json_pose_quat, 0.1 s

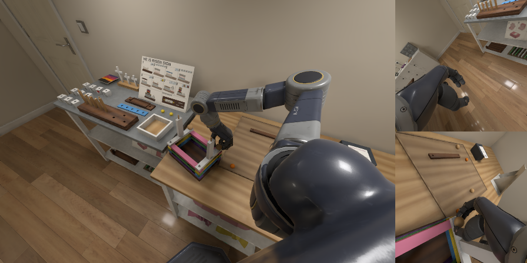R 390 -363 122, -2 19 -98, -62 -77 -14, 23, tips 15 28 124, 24 65 125, 6 67 125, -10 43 56, -22 42 51. L 386 410 251, 0 0 -100, -99 -17 0, 32, tips 15 -23 124, 23 -70 125, 7 -70 125, -10 -40 66, -22 -39 59. Base. Head -34 46. Camera 100 -45 652, 57 -39 -72, -56 -83 0
{"right": {"position": [0.390, -0.363, 0.122], "rotation": [0.087, -0.941, 0.326, 0.038], "gripper": 0.023, "thumb": [0.015, 0.028, 0.124], "index": [0.024, 0.065, 0.125], "middle": [0.006, 0.067, 0.125], "ring": [-0.010, 0.043, 0.056], "little": [-0.022, 0.042, 0.051]}, "left": {"position": [0.386, 0.410, 0.251], "rotation": [0.000, -0.765, 0.644, -0.001], "gripper": 0.032, "thumb": [0.015, -0.023, 0.124], "index": [0.023, -0.070, 0.125], "middle": [0.007, -0.070, 0.125], "ring": [-0.010, -0.040, 0.066], "little": [-0.022, -0.039, 0.059]}, "base": [0.000, 0.000, 0.000], "head": [-0.600, 0.804]}

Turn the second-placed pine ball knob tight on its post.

{"right": {"position": [0.389, -0.363, 0.123], "rotation": [0.087, -0.941, 0.323, 0.039], "gripper": 0.026, "thumb": [0.015, 0.026, 0.124], "index": [0.024, 0.067, 0.125], "middle": [0.006, 0.069, 0.125], "little": [-0.021, 0.042, 0.051]}, "left": {"middle": [0.006, -0.071, 0.125], "little": [-0.021, -0.039, 0.058]}}
